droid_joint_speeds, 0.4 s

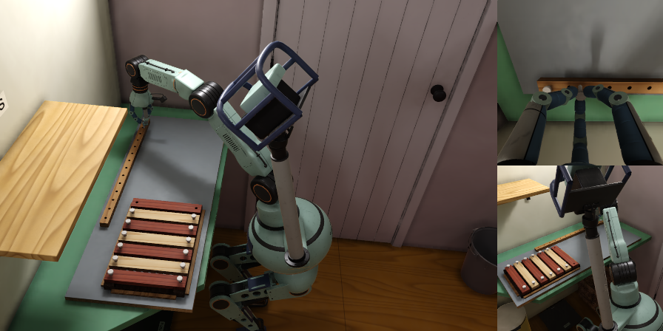R joints 40 31 56 9 83 -95, 485 -365 91, 0 0 -100, 58 81 0, 11, tips 0 -13 147, 12 7 146, -12 7 146. Torso joints 56. Base. Camera 182 1256 1262, -7 -76 -65, -100 3 6

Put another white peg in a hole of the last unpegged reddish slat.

[-0.18, -0.66, 1.03, -0.02, -0.39, 0.13, 1.00, 0.000, 0.010, -0.005, -0.011, -0.008, -0.006, 0.010, -0.007, -0.008, 0.000, 0.000, 0.000, 0.000]
